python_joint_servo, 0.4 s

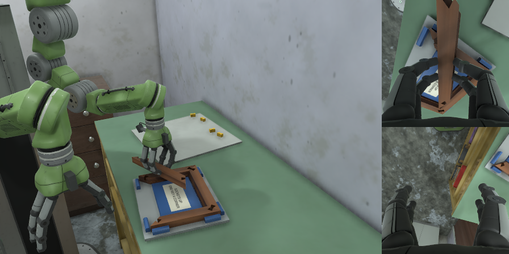R joints -13 33 47 28 127 138 51, 632 -66 205, 0 0 -100, 0 100 0, 126, tips 18 -74 147, 18 74 147, -18 74 147, -18 -74 147. L joints 17 -30 74 61 48 -131 -56, 429 308 78, 0 0 -100, -7 100 0, 24, tips 18 20 145, 18 -20 145, -18 -20 145, -18 20 145. Torso joints 776. Base. Camera 1204 -241 653, -68 61 -42, 69 73 -5
right.servo_j([-0.235, 0.578, 0.816, 0.493, 2.220, 2.415, 0.884])
right.gripper.move(0.126)
right.move_thumb(0.018, -0.074, 0.147)
right.move_index(0.018, 0.074, 0.147)
right.move_middle(-0.018, 0.074, 0.147)
right.move_ring(-0.018, -0.074, 0.147)
left.servo_j([0.305, -0.523, 1.283, 1.063, 0.834, -2.293, -0.970])
left.gripper.move(0.024)
left.move_thumb(0.018, 0.020, 0.145)
left.move_index(0.018, -0.020, 0.145)
left.move_middle(-0.018, -0.020, 0.145)
left.move_ring(-0.018, 0.020, 0.145)
torso.move(0.776)
base.move(0.000, 0.000, 0.000)

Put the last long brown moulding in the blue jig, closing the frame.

right.servo_j([-0.235, 0.576, 0.818, 0.493, 2.219, 2.416, 0.884])
left.servo_j([0.155, -0.447, 1.244, 1.029, 0.844, -2.301, -1.122])
left.gripper.move(0.009)
left.move_thumb(0.018, -0.006, 0.132)
left.move_index(0.018, 0.019, 0.123)
left.move_middle(-0.018, 0.019, 0.123)
left.move_ring(-0.018, -0.019, 0.123)
